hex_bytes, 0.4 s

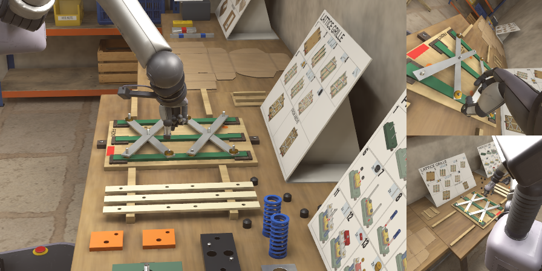R -64 559 1289, 0 100 -1, 18 1 98, 18, tips 14 18 91, 14 60 92, 5 36 62, -8 34 55. Base. Camera 628, 0 40 92, 100 -1 0

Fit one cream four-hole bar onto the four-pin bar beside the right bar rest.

8067FB7EA800800800C547FF7F380D80080F80E800800800800800800800800800
